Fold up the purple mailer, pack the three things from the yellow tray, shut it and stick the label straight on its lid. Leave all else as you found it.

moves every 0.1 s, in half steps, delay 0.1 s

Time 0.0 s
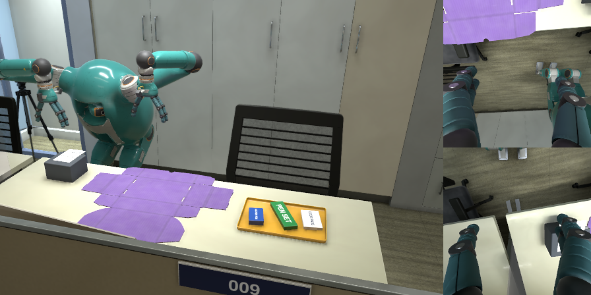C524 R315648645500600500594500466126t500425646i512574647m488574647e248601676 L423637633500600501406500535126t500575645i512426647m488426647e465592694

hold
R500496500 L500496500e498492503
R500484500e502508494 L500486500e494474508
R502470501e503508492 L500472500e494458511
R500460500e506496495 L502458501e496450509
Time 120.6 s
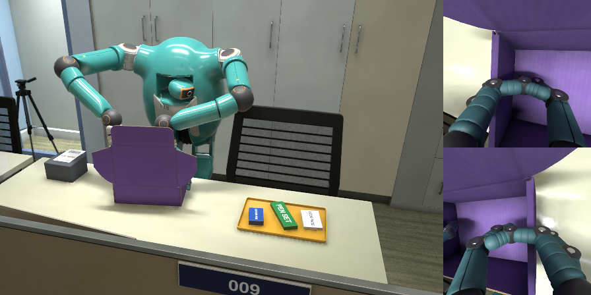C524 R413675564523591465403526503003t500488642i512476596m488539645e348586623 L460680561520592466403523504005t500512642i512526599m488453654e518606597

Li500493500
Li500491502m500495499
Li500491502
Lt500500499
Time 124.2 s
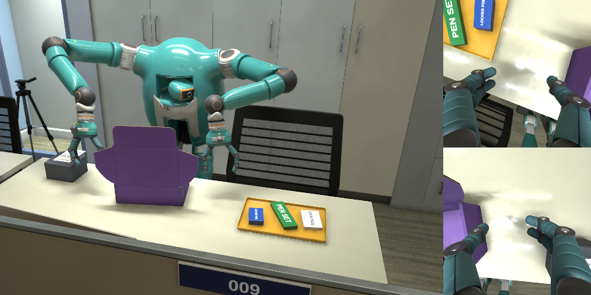C524 R375657567499594466401503513055t500448647i512519646m488521646e333570638 L506662564512597477401511493085t500557646i512456647m488454647e562589615

Rt500513499 L590504453505492506500t500491499e528484526
Rt500511499 L586502445504494505500t500494500i500503500m500503500
Rt500512500 L585502443504494505500t500486499i500511499m500511499
Rt500512500m500501500 L585504443504492505500t500497500i500502500m500502500
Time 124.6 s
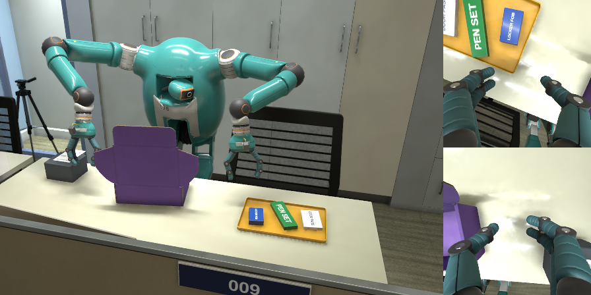C524 R375658567498594466401503514045t500461646i512524646m488523646e333570638 L523662554509598480401507489075t500548646i512456647m488455647e567587619

Rt500512500 L585504443504492505500t500501500i500496500m500497500
Rt500511497i500491498m500492498 L585506443504492505500
Rt500503500i500501500m500501500 L582518444504494505500
Rt500501500i500501500m500501500 L577534447504494505500
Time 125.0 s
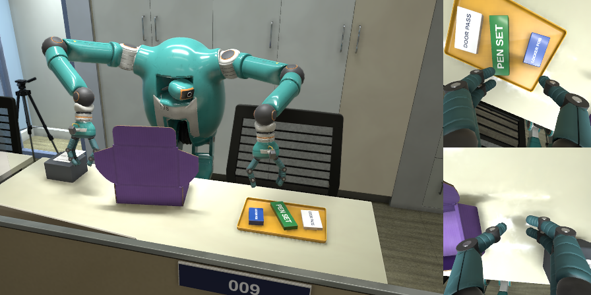C524 R375658567498594466401503514028t500476644i512520646m488520646e333570638 L544664540505599484401502483075t500546646i512455646m488455647e566590618

Ri500504501m500504501 L569554454504492505500
L559562461504492505500
L534544478
L513516492
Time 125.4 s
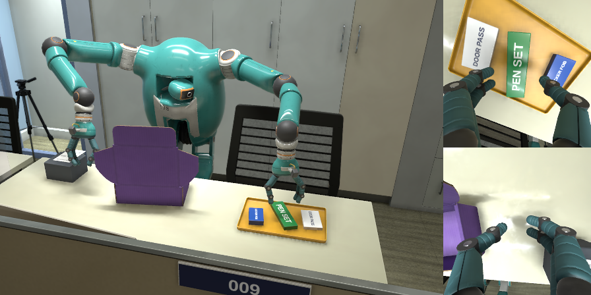C524 R375658567498594467401503514032t500475645i512524647m488524647e333570638 L555675532502599487402499479075t500547646i512454646m488454647e559599612

hold
hold
L500502500
hold
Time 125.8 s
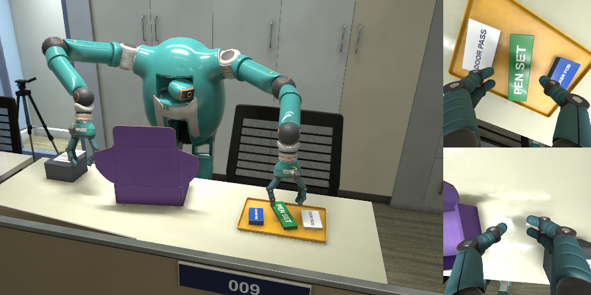C524 R375658567498594466401503514032t500475645i512524647m488524647e333570638 L555675532502599487402499479075t500547646i512454646m488454647e559599612

R500498500 L500500500
R500496497 L498496499
R500496497 L500496497
hold
